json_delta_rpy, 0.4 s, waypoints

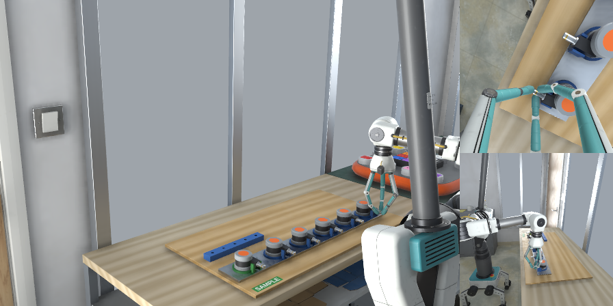R 536 -526 48, -5 0 -100, 100 5 -5, 8, tips 0 -11 199, 9 3 199, -10 4 198. Base. Camera -499 914 742, 77 -58 -28, -60 -80 1

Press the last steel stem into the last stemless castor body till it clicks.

{"arm": {"position": {"x": -2.8, "y": -0.4, "z": 2.0}, "rotation": {"roll": 0.1, "pitch": -0.1, "yaw": -0.6}, "grip": 0.08, "thumb": {"thumb_x": 0.0, "thumb_y": -3.5, "thumb_z": -0.2}, "index": {"index_x": 3.0, "index_y": 1.6, "index_z": 0.2}, "middle": {"middle_x": -2.7, "middle_y": 1.6, "middle_z": -0.1}}, "base": {"forward": -0.2, "left": 0.3, "turn_left": 0.0}}
